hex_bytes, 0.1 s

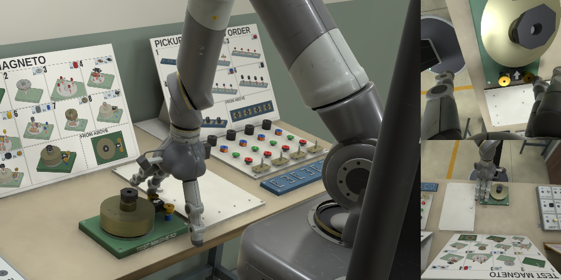R 8 734 1274, -2 100 4, -54 -4 84, 152, tips 0 -93 176, 30 125 157, 0 100 173, -30 124 157. Camera 778, 5 40 91, 99 -11 0

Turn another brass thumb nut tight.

7F77CA7F38008007FE0008008008008008008008007E4807800800800
